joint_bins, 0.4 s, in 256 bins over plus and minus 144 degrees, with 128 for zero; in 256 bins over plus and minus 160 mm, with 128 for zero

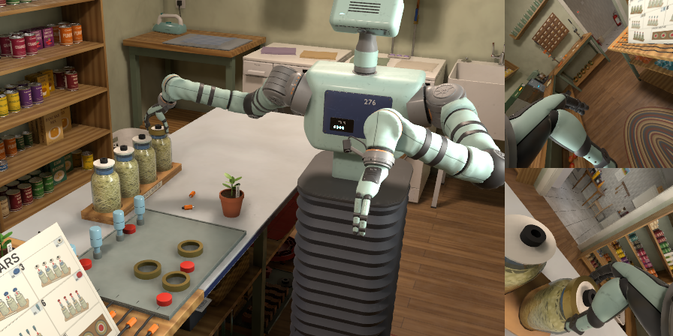R joints -49 33 76 90 61 -91 53, -150 -761 182, -18 3 -98, -12 -99 -1, 67, tips 13 0 105, 18 79 105, 3 80 105. L joints 71 39 -42 98 85 -118 96, 554 109 323, 0 0 -100, -100 0 0, 81, tips 13 10 103, 18 -89 104, 3 -90 105. Torso joints 314. Base. Camera 1678 261 901, -87 -31 -39, -34 94 2

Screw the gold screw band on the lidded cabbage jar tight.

128 128 128 128 127 128 129 161 129 138 126 128 121 127 128 123 127 128 128 128 128 128 128 128 255 128 128 128 128 128 128 128 128 128 128 128 128 128
